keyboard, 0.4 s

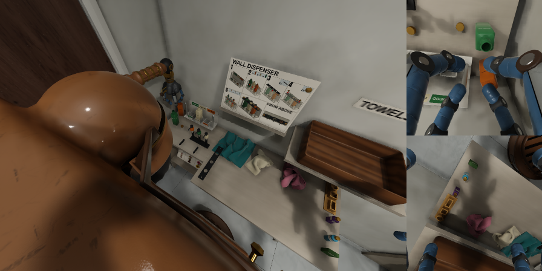R 641 477 -78, 0 100 0, -70 0 71, 195, tips 0 -110 179, 109 0 179, 0 109 179, -109 0 179. L -222 694 844, 1 100 1, -95 2 -32, 44, tips 0 32 179, 31 0 179, 0 -32 179, -32 0 179. Base. Head 45 53. Camera 946, 0 80 60, 100 0 0

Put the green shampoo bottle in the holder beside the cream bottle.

L> a27 f3 s2 q1
